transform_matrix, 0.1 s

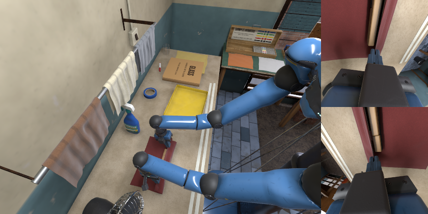R 548 -73 890, -33 1 -95, 94 -2 -33, 2. L 556 152 891, -33 1 -95, -94 3 33, 2. Base. Camera 449 448 1845, 18 -64 -75, -97 -26 -1
right matrix: 0.027 0.945 -0.326 0.548 1.000 -0.024 0.012 -0.073 0.003 -0.326 -0.945 0.890; gripper: 0.002
left matrix: -0.034 -0.945 -0.327 0.556 -0.999 0.033 0.009 0.152 0.002 0.327 -0.945 0.891; gripper: 0.002
base: 0.000 0.000 0.000

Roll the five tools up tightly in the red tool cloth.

right matrix: 0.027 0.943 -0.331 0.548 1.000 -0.026 0.007 -0.073 -0.002 -0.331 -0.944 0.890; gripper: 0.000
left matrix: -0.034 -0.943 -0.331 0.556 -0.999 0.032 0.009 0.152 0.002 0.331 -0.944 0.891; gripper: 0.000
